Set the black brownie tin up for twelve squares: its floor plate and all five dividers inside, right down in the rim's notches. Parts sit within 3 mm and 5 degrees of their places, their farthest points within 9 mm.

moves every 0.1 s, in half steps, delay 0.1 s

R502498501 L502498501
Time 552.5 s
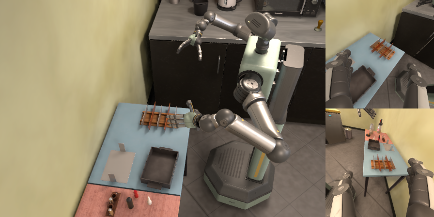C546 R531769626463538415408472528126t500425645i523574647m500574647r477574647e625774701 L514761486458556572588506547126t500576645i523426647m500426647r477426647e612754424

R502496501 L502496501
R504488499e500490500 L502488501e500488500
R504476499e500476500 L504476499e500476500
R504466501e500466500 L504466499e500466500
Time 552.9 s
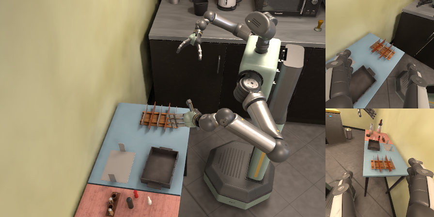C546 R531766626463538415408472528126t500425645i523574647m500574647r477574647e625771701 L514759486458556572588506547126t500576645i523426647m500426647r477426647e612752424

R502458501e498462499 L504458501e498460499
R502450501e496456501 L502448501e494456498
R502448501e496456501 L502448501e494456498
R502456501e498460499 L502456501e498460499
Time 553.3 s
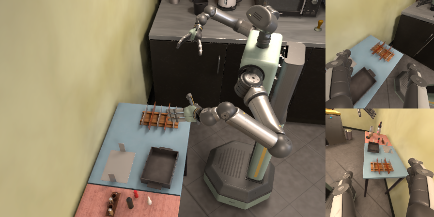C546 R531755626463538415408472528126t500425645i523574647m500574647r477574647e624762701 L514747486458556572588506547126t500576645i523426647m500426647r477426647e612743424

R503460499e500460500 L504460501e500460500
R504460499e500460500 L504460501e500460500
R504460501e500462500 L503460499e500460500
R502462501e498464499 L503462499e498464499
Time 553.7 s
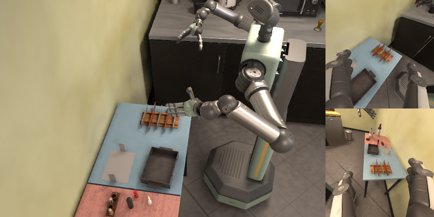C546 R531747626463538415408472528126t500425645i523574647m500574647r477574647e624753701 L514740486458556572588506547126t500576645i523426647m500426647r477426647e612734424

R502464501e498464499 L502462501e498464499
R502464501e500464500 L502462501e500462500
R504464501e500464500 L504464501e500464500
R504464499e500464500 L504464501e500466500
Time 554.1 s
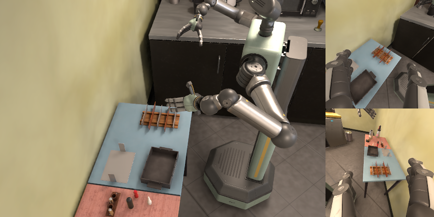C546 R531739626463538415408472528126t500425645i523574647m500574647r477574647e624746701 L514732486458556572588506547126t500576645i523426647m500426647r477426647e612726424

R503464499e500464500 L504464501e500464500
R502460501e498464499 L503462499e498464499
R504460501e498464499 L503460499e498464499
R504464501e500466500 L502462501e498464499
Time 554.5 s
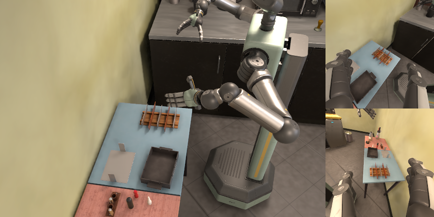C546 R531731626463538415408472528126t500425645i523574647m500574647r477574647e624737701 L514724486458556572588506547126t500576645i523426647m500426647r477426647e612718424

R502466501e500468500 L504466501e500466500
R502466501e498468499 L504466501e500468500
R503466499e499468497 L502466501e498468499
R504464499e501464498 L502464501e500464500
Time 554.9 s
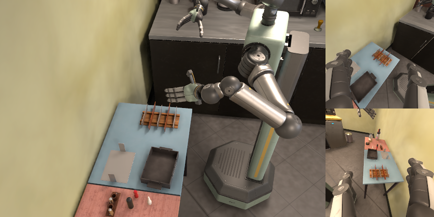C546 R531724626463538415408472528126t500425645i523574647m500574647r477574647e624730701 L514716486458556572588506547126t500576645i523426647m500426647r477426647e612711424

R504468501e503462499 L504466499e502462501
R504474501e504468499 L504474499e504468501
Re502482501 L504486501e499482502
R503496499 Le500494500
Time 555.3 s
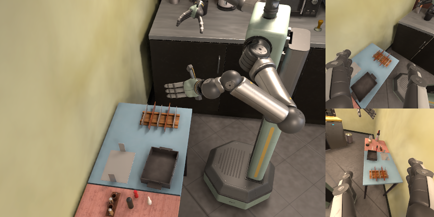C546 R531719626463538415408472528126t500425645i523574647m500574647r477574647e625724701 L514711486458556572588506547126t500576645i523426647m500426647r477426647e612704424

hold
R502496501
hold
hold
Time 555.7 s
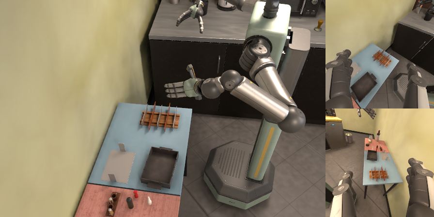C546 R531719626463538415408472528126t500425645i523574647m500574647r477574647e625724701 L514711486458556572588506547126t500576645i523426647m500426647r477426647e613704424

B500502500
B500507502
B501515504
L500500494 B502523505
B502531507
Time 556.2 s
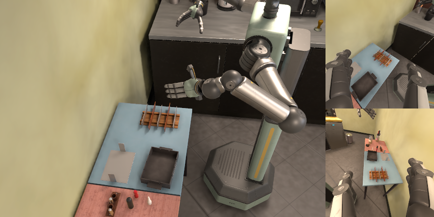C546 R529719623463537415408472527126t500425645i523574647m500574647r477574647e621724695 L513711483457556571588507547126t500576645i523426647m500426647r477426647e611704419

B502537509
R501498492 B502544510
B502550511
B503553512
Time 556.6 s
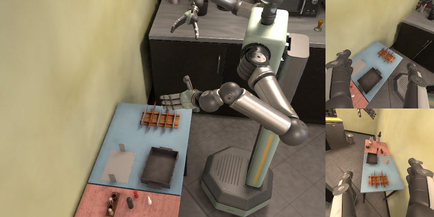C546 R518719600466537414407472524126t500425645i523574647m500574647r477574647e609724677 L507711459455556570586506550126t500576645i523426647m500426647r477426647e608704401

B503557514
B503561514
B503564515
B503564515
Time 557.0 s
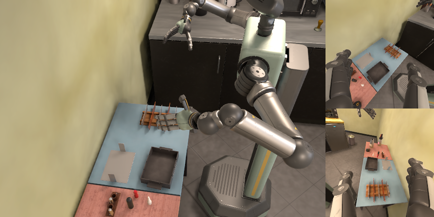C546 R506719570470538412406472520126t500425645i523574647m500574647r477574647e594724652 L501711430452556568584506554126t500576645i523426647m500426647r477426647e605704376

B503566516
B503565515
B503563514
B503561514
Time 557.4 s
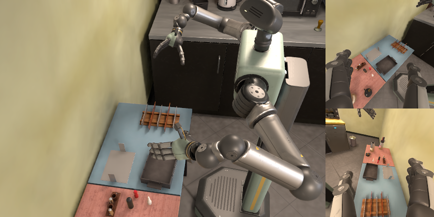C546 R496719541473538411405472516126t500425645i523574647m500574647r477574647e579724624 L497711400449556566582506557126t500576645i523426647m500426647r477426647e602704348

B503557514
B503553513
B502547511
B502542509
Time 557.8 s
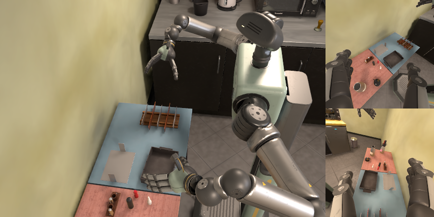C546 R487719513477538410405472512126t500425645i523574647m500574647r477574647e567724600 L493711372447556564579506561126t500576645i523426647m500426647r477426647e601704326

B502536508
B502528507
B501521505
B501513503
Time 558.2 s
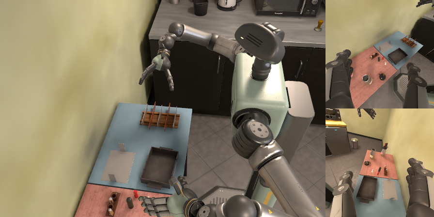C546 R482719495479538410405472510126t500425645i523574647m500574647r477574647e561724587 L492711354445556563578506562126t500576645i523426647m500426647r477426647e601704313

B500506501
hold
hold
hold
